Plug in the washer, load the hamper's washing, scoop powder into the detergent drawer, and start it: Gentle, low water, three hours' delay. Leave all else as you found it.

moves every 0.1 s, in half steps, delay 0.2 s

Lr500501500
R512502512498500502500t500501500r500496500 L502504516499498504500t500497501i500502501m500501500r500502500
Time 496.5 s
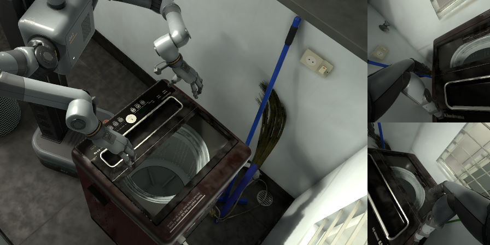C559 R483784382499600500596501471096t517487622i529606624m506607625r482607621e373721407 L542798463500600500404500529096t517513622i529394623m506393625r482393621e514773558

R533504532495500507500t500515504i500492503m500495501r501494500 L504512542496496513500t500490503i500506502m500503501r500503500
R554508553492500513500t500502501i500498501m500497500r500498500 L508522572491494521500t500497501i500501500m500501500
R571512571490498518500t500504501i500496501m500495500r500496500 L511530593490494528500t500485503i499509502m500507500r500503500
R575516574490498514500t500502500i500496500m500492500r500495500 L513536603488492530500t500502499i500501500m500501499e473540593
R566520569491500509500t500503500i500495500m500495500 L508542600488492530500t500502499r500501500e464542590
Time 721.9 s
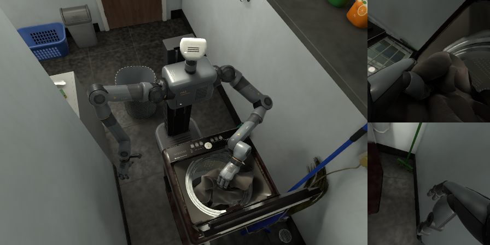C561 R424853359508596526466527410083t517497624i528596625m506596625r483596621e402726413 L561807326493593463570531564001t520457620i525437625m506441625r487447621e629772433

L464554490513522487500e466484450
L469554494510520490500e467496462
L474548500507516492500
L487528503505508496500
L497508502t503467481
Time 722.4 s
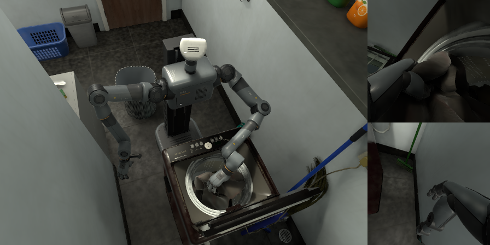C561 R424854359508596526466527410083t517497624i528596625m506596625r483596621e402726413 L551820324497596473585516550001t520457620i525437625m506441625r487447621e621770422

hold
hold
Lt503467480i498529487
hold
hold
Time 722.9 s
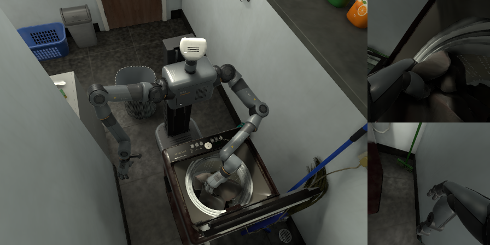C561 R424854359508596526466527410083t517497624i528596625m506596625r483596621e402726413 L550823324497597475586515548001t521457621i525437625m506441625r487447621e620770421

hold
hold
hold
hold
hold
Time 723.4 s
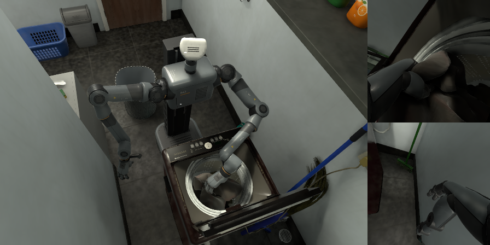C561 R424854359508596526466527410083t517497624i528596625m506596625r483596621e402726413 L550823324497597475586515548001t521457621i525437626m506441625r487447621e620770421

hold
hold
hold
hold
hold
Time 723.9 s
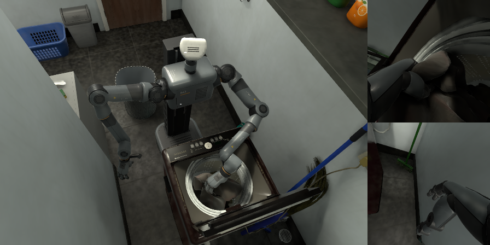C561 R424854359508596526466527410083t517497624i528596625m506596625r483596621e402726413 L550823324497597475586515548001t521457621i525437626m506441625r487447621e620770421

hold
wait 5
Lt502468481
Lt500482492i499517494m500504497r500495500
Lt497514503i501492500m500483500r498476502
Lt496538503i503474499m500472499r497464500
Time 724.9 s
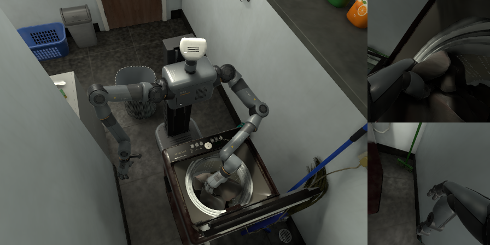C561 R424854359508596526466527410083t517497624i528596625m506596625r483596621e402726413 L550823324497597475586515548002t520457621i525437626m506440625r487446621e620770421

Lt497543502i503470499m500475500
Lt499536498m500482499
Lt500513498i501493499r499494499
Lt500501500m500497500
Lt500496501i500501500
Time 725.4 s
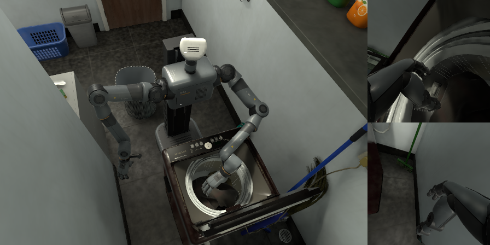C561 R424854359508596526466527410083t517497624i528596625m506596625r483596621e402726413 L550823324498597475586515548077t517502623i528408625m506409625r484410621e620770421

hold
hold
hold
hold
hold
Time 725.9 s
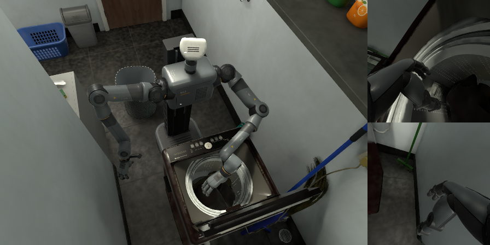C561 R424854359508596526466527410083t517497624i528596625m506596625r483596621e402726413 L550823324498597475586515548073t517498624i528409624m506409625r483409621e620770421

L508476504
L519450508
L531426514
L536418517498500501500i500501500
L526426507488498504500
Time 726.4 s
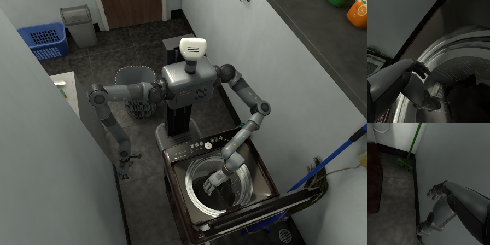C561 R424854359508596526466527410083t517497624i528596625m506596625r483596621e402726413 L553814326498597475586515548073t517498624i528409624m506409625r483409621e624766424

L515444496476496509500
L510452490467494510500t500499500
L510446487465492510500i500501500m500501500r500501500
L507436487464492513500t500496500i500503500
L507426487464490513500t500499500i500501500
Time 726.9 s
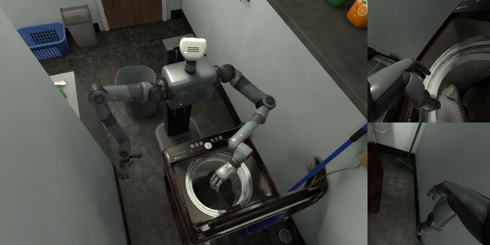C561 R424854359508596526466527410083t517497624i528596625m506596625r483596621e402726413 L558796324493588454583531547072t517498624i528410624m506409625r483409621e631765432

L501414492465486510500
L498404497468482508500t499500500m500501500r500501500
L497400505472478507500
L500400513476472509500i500501500m500500499r500501500
L503408520483468511500t500499500m500501500
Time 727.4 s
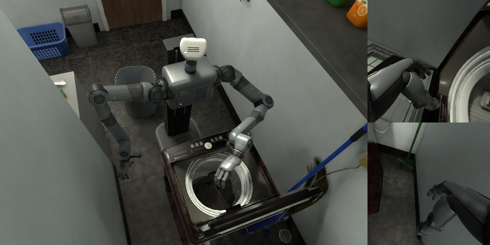C561 R424854359508596526466527410083t517497624i528596625m506596625r483596621e402726413 L559772323494570429573552545069t516496624i527411624m506410625r484410621e630775437

L507418528489464511500t501500500r500501500
L504430538494464512500t501496500i500503500m500502500
L500440546500464516500t501500500i500501500m500500499r500501500
L501450553504466518500t500499500m500501500
L505456557508468519500r500501500
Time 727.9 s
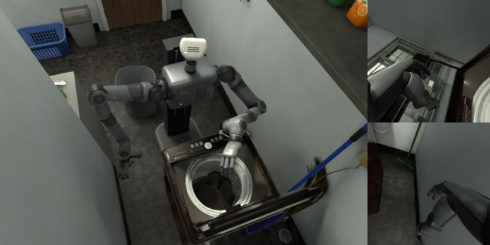C561 R424854359508596526466527410083t517497624i528596625m506596625r483596621e402726413 L561751331510564424549564560065t517494624i527413624m506412624r484411621e623784434

L517464558511474524500
L532468556514478527500i500501500r500501500
L548474551518486529500m500501500
L563480544518494532500m500501500r500501500
L575492537515504532500t500499500
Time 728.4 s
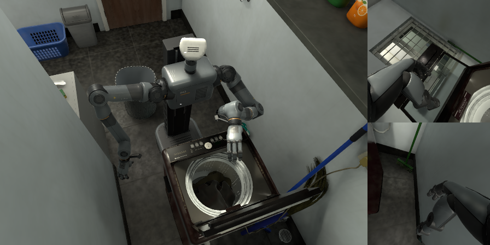C561 R424854360508596526466527410083t517497624i528596625m506596625r483596621e402726413 L567742346509574433519564574065t517494624i527413624m506412625r484412621e621785433

L580502531511510530500m500501500r500501500
L575510524507510525500t500499500
L564516516503508520500
L536512507499506511500
L511504501
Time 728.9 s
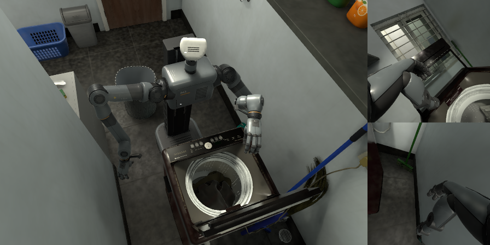C561 R424853360508596526466527410083t517497624i528596625m506596625r483596621e402726413 L586742354485579440508561579063t517493624i527414624m506414625r484413621e623793446

L500500500500500500500
hold
B500500499
B496500493
B488500482
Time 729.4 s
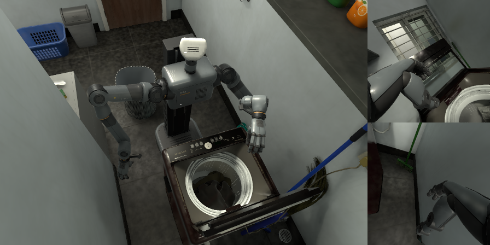C561 R424854360508596526466527410083t517497624i528596625m506596625r483596621e402726413 L588743354483578440508562578063t517493624i527414624m506414625r484413621e623795448

R497500502 L497498502 B479501467
R495498507 B471501453
L492494506 B464502443
R498498504 B458502436
B454503429
